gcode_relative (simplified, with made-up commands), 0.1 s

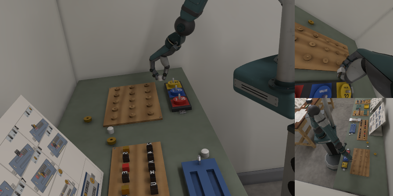R 441 317 85, 0 1 -100, 79 61 0, 12, tips 16 32 124, 20 61 125, 4 58 125. Base. Camera -568 743 508, 85 -30 -42, -38 -92 -11

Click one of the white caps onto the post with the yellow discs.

G91 G1 X7.8 Y-18.8 Z-1.2 A0.3 B-0.3 C-2.5 S0.0
